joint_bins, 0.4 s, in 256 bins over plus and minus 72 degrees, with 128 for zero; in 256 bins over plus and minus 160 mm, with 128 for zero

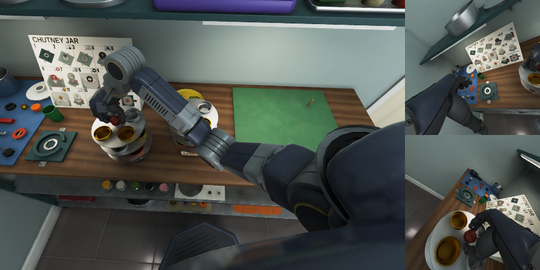R joints -17 51 -17 73 28 -87 -18, 539 100 192, 0 -1 -100, 54 84 -1, 38, tips 15 20 124, 23 73 125, 7 74 126, -10 40 63, -21 39 59. L joints 69 88 -48 95 76 -97 19, 485 367 394, 0 0 -100, -100 0 0, 96, tips 15 12 123, 21 -106 124, 4 -106 125, -13 -107 122, -28 -104 102. Torso joints 648. Base. Head -22 57. Camera 98 -25 656, 50 -21 -84, -38 -92 0

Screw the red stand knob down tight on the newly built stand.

130 146 128 92 162 115 61 63 128 134 128 128 121 128 128 120 128 128 128 131 128 128 128 128 128 128 128 128 128 128 255 128 128 128 128 128 128 128 128 128 128 128 128 128 128 128 128 128 128 128 128 128
